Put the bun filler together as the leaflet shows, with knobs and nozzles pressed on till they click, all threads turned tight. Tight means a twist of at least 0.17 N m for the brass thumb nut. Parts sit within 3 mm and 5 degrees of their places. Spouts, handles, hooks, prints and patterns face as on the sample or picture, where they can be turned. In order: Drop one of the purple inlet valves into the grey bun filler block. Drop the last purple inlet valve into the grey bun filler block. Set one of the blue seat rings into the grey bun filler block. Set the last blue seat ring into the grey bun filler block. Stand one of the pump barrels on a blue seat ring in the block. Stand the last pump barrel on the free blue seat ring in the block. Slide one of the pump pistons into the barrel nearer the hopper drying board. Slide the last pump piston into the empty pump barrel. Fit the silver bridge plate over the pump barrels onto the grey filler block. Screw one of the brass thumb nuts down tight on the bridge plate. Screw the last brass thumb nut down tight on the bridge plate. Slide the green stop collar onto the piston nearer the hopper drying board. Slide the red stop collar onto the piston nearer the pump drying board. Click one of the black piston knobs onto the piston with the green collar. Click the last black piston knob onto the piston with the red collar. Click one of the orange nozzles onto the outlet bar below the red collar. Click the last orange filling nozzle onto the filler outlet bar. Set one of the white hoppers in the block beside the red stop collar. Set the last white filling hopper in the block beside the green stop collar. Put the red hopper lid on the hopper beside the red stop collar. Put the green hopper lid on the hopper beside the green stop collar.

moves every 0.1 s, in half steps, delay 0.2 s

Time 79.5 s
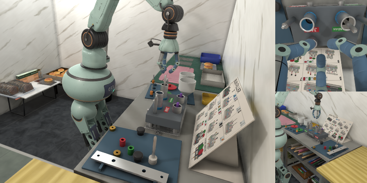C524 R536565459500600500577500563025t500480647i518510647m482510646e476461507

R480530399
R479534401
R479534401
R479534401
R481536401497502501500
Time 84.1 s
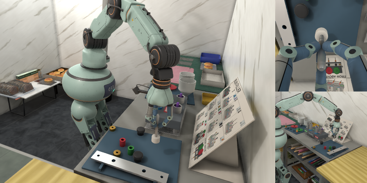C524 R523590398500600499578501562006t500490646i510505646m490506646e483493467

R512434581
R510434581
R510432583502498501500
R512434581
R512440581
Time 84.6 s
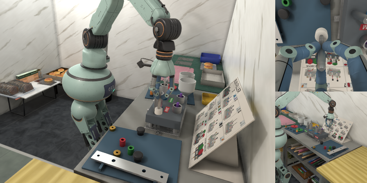C524 R526572420500600499578500563006t500490646i510505646m490506645e479474485

R512450588502498501500
R514462595
R513484597
R513502592
R509512572
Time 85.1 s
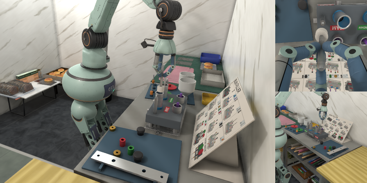C524 R529561445500600499577501564006t500490646i510505646m490506645e474462502

R507514550
R504508523
hold
R500500500
hold
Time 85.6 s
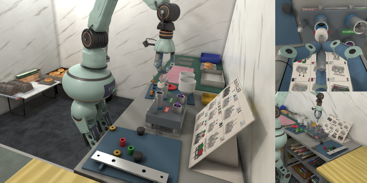C524 R531563457500600500577500564006t500490646i510505646m490506645e473460507

R500502500
R500518500
R498534499501498503500
R498534499
R500528500
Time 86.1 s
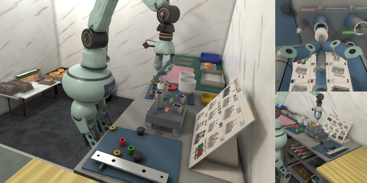C524 R531567457499600501577501564006t500490646i510505646m490506645e475461506

R500526500
R500526500
R500530500
R500538500m517489489
R500544500
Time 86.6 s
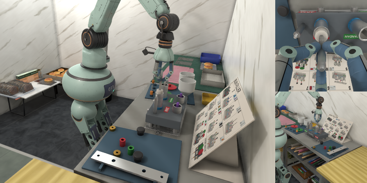C524 R531574457499600501576501565005t500490645i510505646m490506645e478463504

R500544500
R500542500
R500540500
R499536502
R500530500
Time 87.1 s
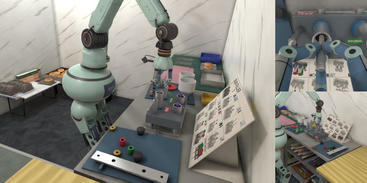C524 R531584457499600501576501565005t500490645i509505645m490506645e481466500

R500520500
hold
hold
R500502500t500510494i486492491m513492492
R500496500t500504499i495497498m505497498
R500494500t500499500i501500500m499500500
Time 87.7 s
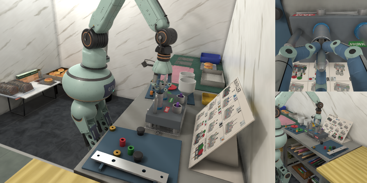C524 R531587457499600501576501565006t500490645i510505646m490506645e483468499

R500490500t500497500i503502500m498502500
R500480500t500496499i504502499m496502499
R500468500t500491500i507504500m493504500
R500444500m494503501
R498426495t500493501i506504501m495503501
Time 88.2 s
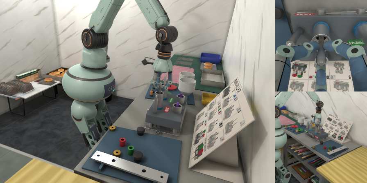C524 R531583457499600501576501565016t500485646i514508645m486508645e481466501

R490426471t500484501i514508501m487508501
R479438443500498500500t500474500i523513500m478513500
R469462418500492500500t500475500i522513500m478513500
R465490406500488500500
R465520406500486500500t500494500
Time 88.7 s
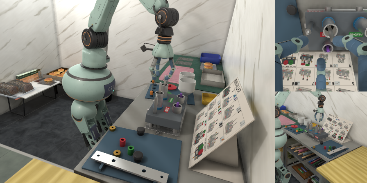C524 R527566446499600501575500567066t500458647i535520647m465520647e475463501

R466542413500482500500
R469558418498482499500
R470566420497482501500
R470568425497482501500
R470570425498482499500
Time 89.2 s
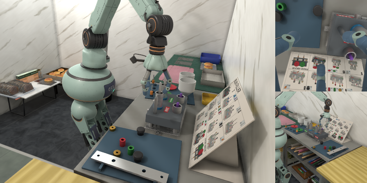C524 R517577422499600501563500578081t500452647i542524647m458524646e477472485

R472570426499482497500
R472568426498482499500
R470568425498484499500
R471566423498484499500
R471566423498482499500
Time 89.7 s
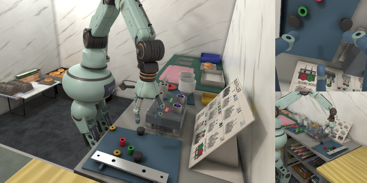C524 R509596401499600501549500587081t500452647i542524647m458524646e477489467

R470564420498482499500
R470560420498486499500
R472554426498490499500
R477542440
R484530458
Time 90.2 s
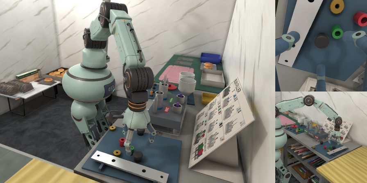C524 R501613380500600501536499593081t500452647i542524647m458524646e474512452

R491516478
hold
hold
hold
R500518500
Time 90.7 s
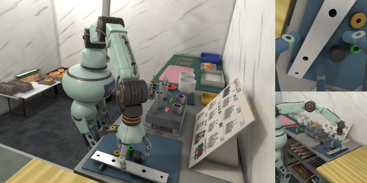C524 R499617374500600500536500593081t500452647i542524647m458524646e473520449

R500534500
R500538500
R500530500
R500516500
R500506500
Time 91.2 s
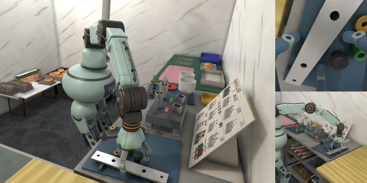C524 R499624374500600500536500593081t500452647i542524647m458524646e473524448

hold
R500500500
Rt500506500i495497500m505497500
Rt500512500i490494500m511494500
Rt500512500i490494500
Rt500512500i490494500m510494500
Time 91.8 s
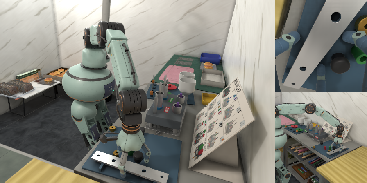C524 R499625374500600500536500593076t500454647i540523647m460523646e473525448

Rt500503499i496498499m503498499
Rt500508497i490495497m510494497
Rt500514495i483490494m517489494
Rt500517495i482489494m519488493
Rt500519494i484488494m518487493
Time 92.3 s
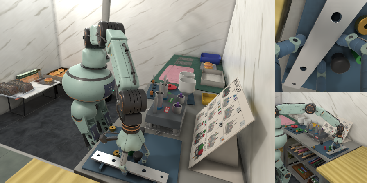C524 R499625374500600500536500593053t500464646i528518645m471518646e473525448

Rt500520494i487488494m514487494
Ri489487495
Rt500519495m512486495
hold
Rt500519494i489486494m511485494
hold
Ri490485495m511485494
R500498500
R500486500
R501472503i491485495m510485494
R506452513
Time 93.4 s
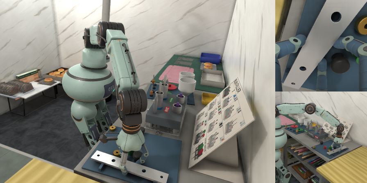C524 R499625374500600500536500593048t500463647i525516645m475517645e473524448

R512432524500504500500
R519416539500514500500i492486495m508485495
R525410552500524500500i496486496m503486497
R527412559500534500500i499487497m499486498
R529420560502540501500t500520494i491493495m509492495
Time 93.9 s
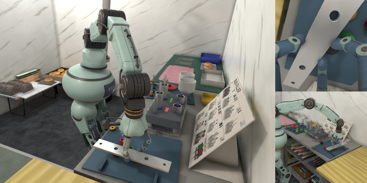C524 R502608380500600500542500591043t500462647i521514645m480515644e475505455

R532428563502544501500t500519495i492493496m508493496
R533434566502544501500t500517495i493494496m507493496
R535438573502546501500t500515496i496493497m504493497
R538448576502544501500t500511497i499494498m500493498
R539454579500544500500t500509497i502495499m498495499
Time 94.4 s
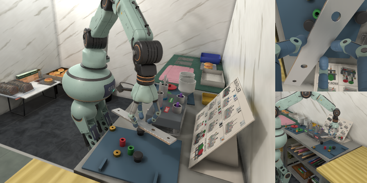C524 R511588398500600500574500568041t500465646i519517644m482517644e477486470

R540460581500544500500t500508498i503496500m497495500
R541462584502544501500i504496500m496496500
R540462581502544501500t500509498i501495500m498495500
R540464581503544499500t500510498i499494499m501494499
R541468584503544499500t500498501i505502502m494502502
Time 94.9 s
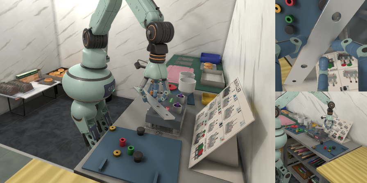C524 R522577420500600500595501531041t500467646i522516644m479516644e478473485

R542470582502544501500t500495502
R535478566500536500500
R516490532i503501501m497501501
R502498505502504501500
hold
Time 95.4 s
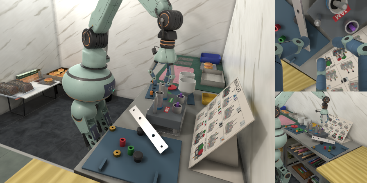C524 R532569440500600499600500495046t500468646i526516646m473516646e479467497

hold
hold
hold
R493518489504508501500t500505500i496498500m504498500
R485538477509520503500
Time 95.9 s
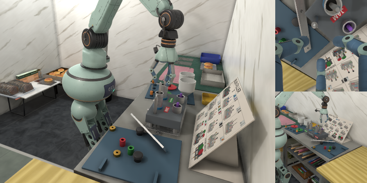C524 R532569440499600500600501494047t500468647i527516646m472516646e479467496

R477558464522546504500t500505500i496498500m504498500
R472572455534572506500t500504500i496498500m504498500
R468580449540586506500t500502499i498499499m502499499
R466582449542590507500t500507498i491495497m509495497
R465584451545588506500t500503499i497498499m503498499
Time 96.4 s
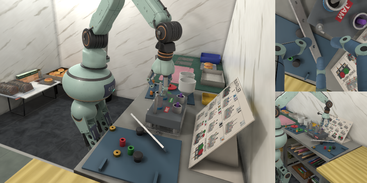C524 R526583432500598521588510454036t500474647i523513646m477513646e482481478

R464586453547586507500t500508497i491494496m510494496
R467584456547578507500t500497501i503501501m497502501
R470580461540566506500t500497502i503502502m497502502
R475568469526542503500
R486546480511518500500
